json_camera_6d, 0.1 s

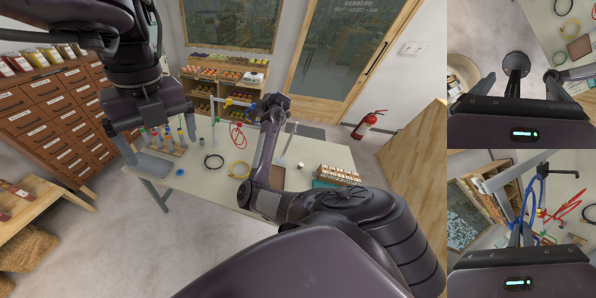R 180 -205 774, -15 -13 98, -37 93 7, 6. L -121 -7 304, 0 70 72, 85 -38 37, 110. Camera 787, 0 -70 -72
{"right": {"position": [0.180, -0.205, 0.774], "rotation": [0.916, 0.353, 0.191, -0.371, 0.926, 0.068], "gripper": 0.006}, "left": {"position": [-0.121, -0.007, 0.304], "rotation": [-0.531, -0.608, 0.591, 0.848, -0.379, 0.371], "gripper": 0.110}}

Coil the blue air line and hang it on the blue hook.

{"right": {"position": [0.179, -0.205, 0.775], "rotation": [0.916, 0.353, 0.190, -0.370, 0.927, 0.067], "gripper": 0.038}, "left": {"position": [-0.121, -0.007, 0.304], "rotation": [-0.531, -0.608, 0.590, 0.848, -0.380, 0.370], "gripper": 0.110}}
